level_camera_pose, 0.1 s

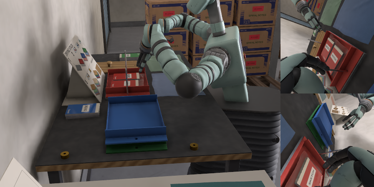R 32 467 1598, -44 90 -3, -24 -15 -96, 39, tips 13 14 104, 18 65 105, 3 66 105. L -14 424 1292, -36 93 -2, 5 0 -100, 64, tips 13 -2 105, 18 -78 106, 4 -79 105. Base. Camera 1444, -1 39 92, 100 3 0
R508617650456590497476485404039t500500500i500500500m500500500 L496606573464593498505500400064t500500500i500500500m500500500 B500500500

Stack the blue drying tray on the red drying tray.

R507617638456590497484489402039m500499500 L497608560462593498506500400061t500500499i500501499m500505500
